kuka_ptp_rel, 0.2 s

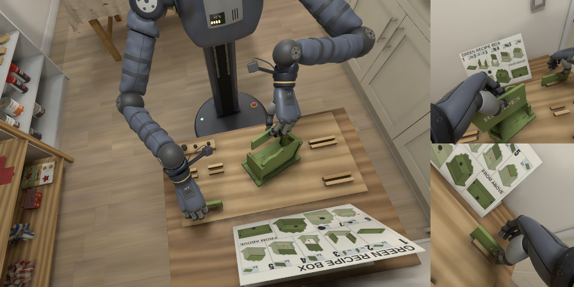R joints 40 34 -34 88 34 -69 17, 645 -245 909, 4 -4 -100, 98 18 3, 33, tips 15 23 124, 21 71 125, 4 70 126, -13 71 121, -27 72 109. L joints 57 33 -61 124 30 -86 84, 516 29 1041, 14 -36 -92, -99 -8 -12, 1, tips 17 -38 124, 21 -56 127, 3 -52 124, -13 -48 121, -28 -50 109. Torso joints 738. Camera 816 -138 1685, -43 -1 -90, 24 96 -12

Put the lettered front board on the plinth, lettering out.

R: PTP_REL {A1 0.00, A2 0.01, A3 0.04, A4 -0.19, A5 0.12, A6 0.13, A7 -0.14}
L: PTP_REL {A1 -0.36, A2 -0.99, A3 -0.59, A4 -1.05, A5 -1.11, A6 0.17, A7 0.33}
L: GRIP(0.0)
